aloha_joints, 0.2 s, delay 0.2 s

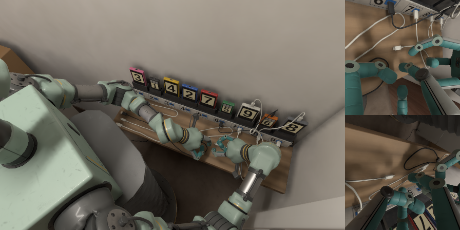R joints 30 27 -19 83 115 -123 -39, 480 -178 860, -11 62 -78, -19 76 63, 31, tips 0 29 102, 18 10 147, -19 10 146. L joints 43 8 -81 105 36 -88 -101, 455 -137 871, 55 -42 -73, 58 -44 69, 10, tips 0 0 146, 16 -10 108, -17 -10 109. Torso joints 449. Base. Camera 169 -295 1705, 28 39 -88, 75 -66 -5
[0.759, 0.141, -1.419, 1.837, 0.636, -1.531, -1.759, 0.07, 0.000, 0.000, 0.146, 0.016, -0.010, 0.108, -0.017, -0.010, 0.109, 0.526, 0.463, -0.328, 1.441, 2.003, -2.144, -0.684, 0.22, 0.000, 0.029, 0.102, 0.018, 0.010, 0.147, -0.019, 0.010, 0.146, 0.449, 0.000, 0.000, 0.000]

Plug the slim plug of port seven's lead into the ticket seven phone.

[0.760, 0.115, -1.429, 1.779, 0.613, -1.488, -1.772, 0.07, 0.000, -0.001, 0.146, 0.016, -0.010, 0.109, -0.017, -0.010, 0.108, 0.725, 0.408, -0.421, 1.073, 2.069, -2.337, -0.952, 0.22, 0.000, 0.029, 0.102, 0.018, 0.010, 0.147, -0.019, 0.010, 0.146, 0.449, 0.000, 0.000, 0.000]
